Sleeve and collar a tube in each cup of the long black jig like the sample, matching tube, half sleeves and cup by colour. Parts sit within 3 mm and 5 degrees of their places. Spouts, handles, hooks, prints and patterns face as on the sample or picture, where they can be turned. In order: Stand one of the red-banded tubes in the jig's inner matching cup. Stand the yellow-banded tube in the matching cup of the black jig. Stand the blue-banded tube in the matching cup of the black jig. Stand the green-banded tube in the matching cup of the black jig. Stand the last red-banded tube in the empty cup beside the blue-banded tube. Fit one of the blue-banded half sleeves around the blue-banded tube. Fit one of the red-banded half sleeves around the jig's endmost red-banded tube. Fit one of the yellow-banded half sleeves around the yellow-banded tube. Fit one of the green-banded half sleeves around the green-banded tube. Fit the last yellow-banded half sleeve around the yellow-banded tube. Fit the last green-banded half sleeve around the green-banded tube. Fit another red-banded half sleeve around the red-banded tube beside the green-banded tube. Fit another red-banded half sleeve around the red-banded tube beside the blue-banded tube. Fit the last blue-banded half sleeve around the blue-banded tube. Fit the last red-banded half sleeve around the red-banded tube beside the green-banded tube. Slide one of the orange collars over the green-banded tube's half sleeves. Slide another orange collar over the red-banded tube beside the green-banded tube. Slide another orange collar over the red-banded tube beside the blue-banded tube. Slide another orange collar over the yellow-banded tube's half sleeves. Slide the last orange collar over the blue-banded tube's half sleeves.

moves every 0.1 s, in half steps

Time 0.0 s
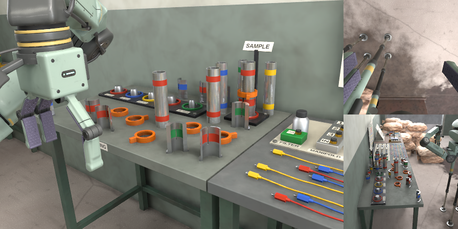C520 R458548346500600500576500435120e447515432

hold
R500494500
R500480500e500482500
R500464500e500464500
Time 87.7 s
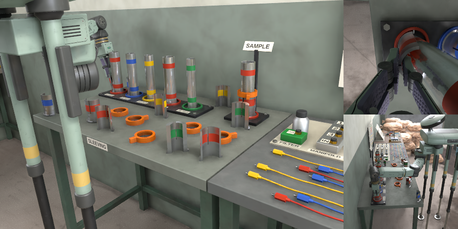C520 R415580634518597486575477438005e378537558

hold
hold
R500500500
hold
hold
hold
R500498500
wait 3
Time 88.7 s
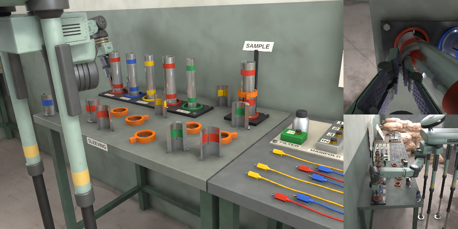C520 R415580634518597486575477438005e378538558

hold
R500500500500500500510
R500500500500500500506
hold
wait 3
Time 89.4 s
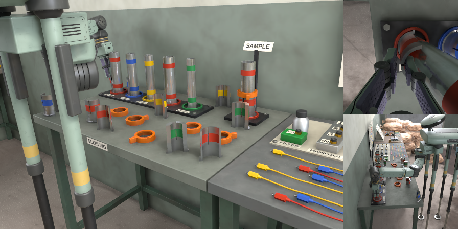C520 R415580634518597486575477438012e378538558

R500496500
R500490500
R500482500e501480496
R500480500e502472497
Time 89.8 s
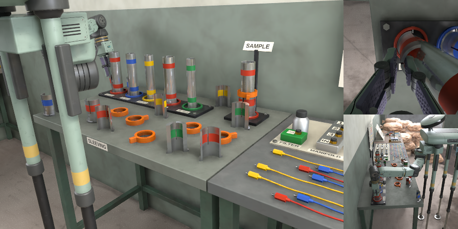C520 R416578634518597486575477438012e378536558

R498476499e502474497
R497474498e502476497
R492472494503506500500e493470490
R484474488507512500500e478466479
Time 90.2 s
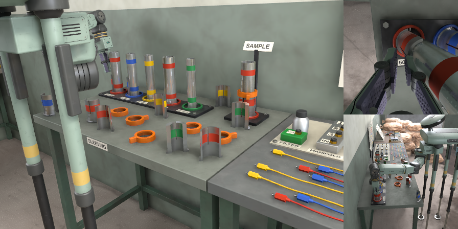C520 R415573633517598486574478436012e378530557

R478478472510522503500e460462466
R476486455515534503500e440468449
R481492437520548507500
R493496421523560509500
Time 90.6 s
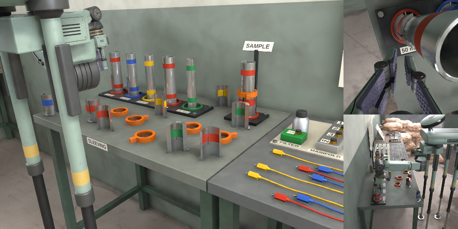C520 R410569624512599494557488419012e367523547

R512500415525568513517
R530504418525576516500
R546506422523580516500
R558506431520578520500
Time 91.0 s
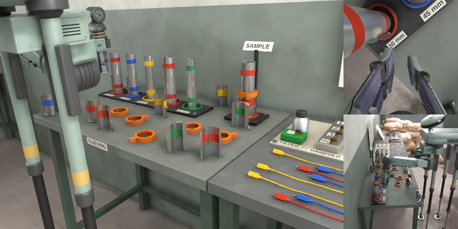C520 R416570607502600509508509401026e355520534

R564508432518578523500
R567508438516576526500e506488502
R569508439515576528500e516486512
R572508438512576531500e525480520
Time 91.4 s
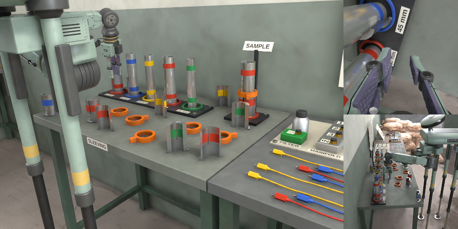C520 R429571594492597524452517414029e356517533

R569508442511572533500
R566508446509566531500e539492538
R554506455507554527500e538512542
R538504468503538520500e531510532
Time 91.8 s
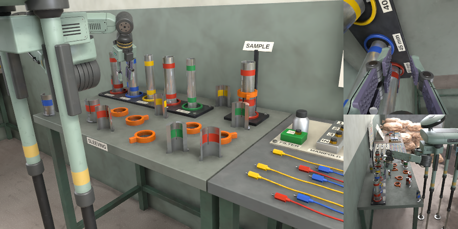C520 R443573582485592537415507448029e363515541

R522502484501520513500e519498518
R510500493501508506500
hold
hold
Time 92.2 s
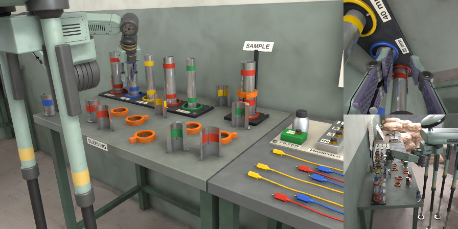C520 R446573580483590539410502456029e366515543

B499500500
B492496500
B480489500
B466482499
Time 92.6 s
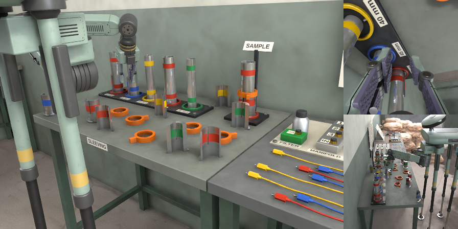C520 R444574574483591539410502456029e365515539

R499496494 B456477499
B449474499
B451475500
B455477499
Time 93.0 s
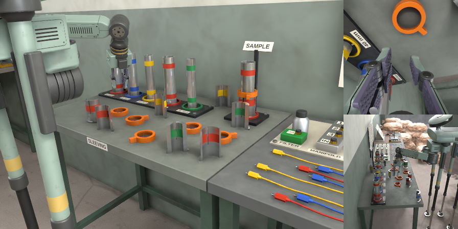C520 R439573551483590539410503456029e361515517

B466483499
B479489500
hold
hold
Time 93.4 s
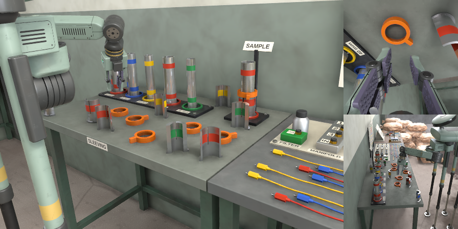C520 R438573543484590539410503456029e358515506

hold
hold
hold
hold
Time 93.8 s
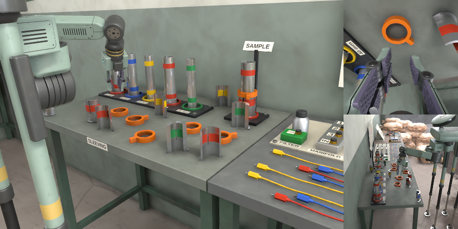C520 R438573543483590539410503456029e358515507

R520498497
R544494494
R580492491
R607490488
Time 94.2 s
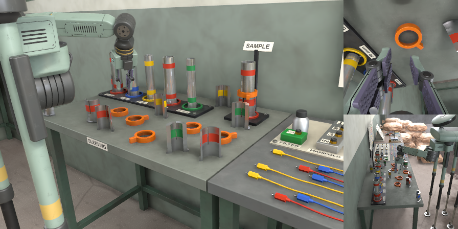C520 R450572542483591539410502456029e367513512

R627486485
R633486483
R628492484
R614500486
